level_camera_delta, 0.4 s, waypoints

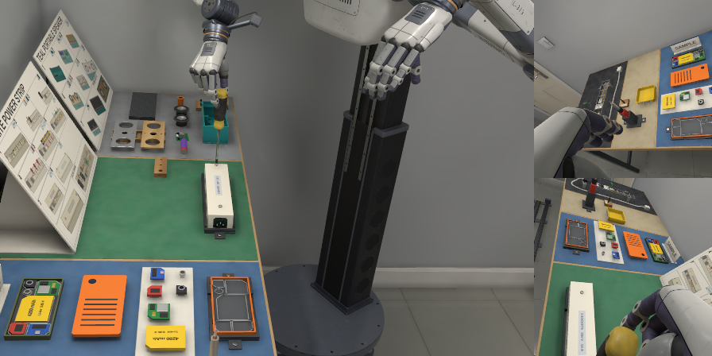R -56 618 1456, 22 97 -9, -38 0 -93, 14, tips 18 27 124, 18 67 125, 6 45 63, -10 43 56, -22 41 51. L 254 380 1037, 0 100 0, 78 0 62, 96, tips 15 12 123, 21 -106 124, 4 -106 125, -13 -107 122, -28 -104 102. Base. Camera 846, 5 49 87, 100 -10 0

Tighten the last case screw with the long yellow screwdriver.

R501501502500595501487t502525491i501477492m500500501r500499501l501500501 L500500499 B500500500
